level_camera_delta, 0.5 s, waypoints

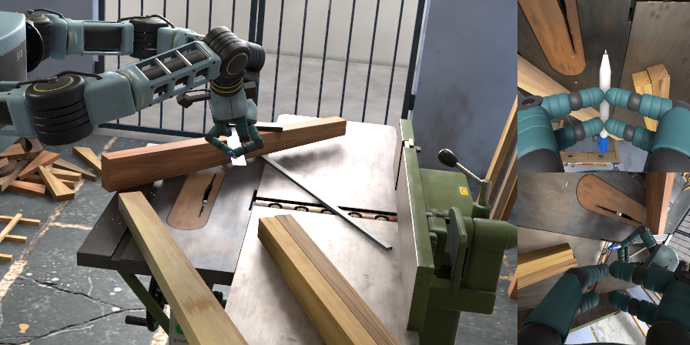R -15 578 1554, 6 84 54, -27 -50 82, 0, tips 1 0 132, 19 13 106, -19 13 106, -19 -13 106. L -3 690 1674, -4 91 -42, 99 0 -11, 0, tips 19 9 107, 19 -7 107, -19 -8 107, -19 9 107. Camera 818, 3 39 92, 100 -8 0

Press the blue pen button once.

R505517529505498498500t500500500i500500500m500500500r500500500 L501489502480500503500t500490491i500517483m500516484r500483484
